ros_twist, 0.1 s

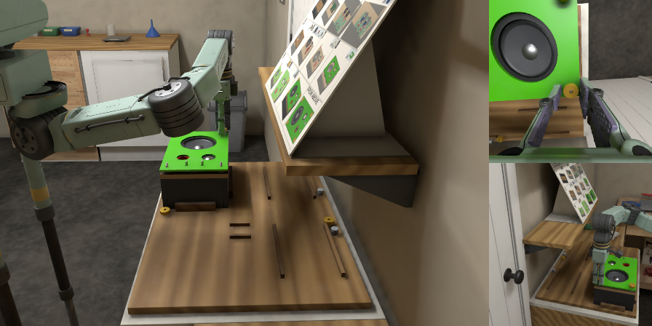R 639 237 156, 0 0 -100, 7 100 0, 31. Base. Camera 680 -913 590, 2 90 -44, 100 -2 0

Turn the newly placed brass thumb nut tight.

twist: {linear: {x: 0.000, y: 0.000, z: 0.000}, angular: {x: 0.01, y: 0.01, z: -0.09}}
gripper: {position: 0.000}
cmd_vel: {linear: {x: 0.000, y: 0.000}, angular: {z: 0.00}}
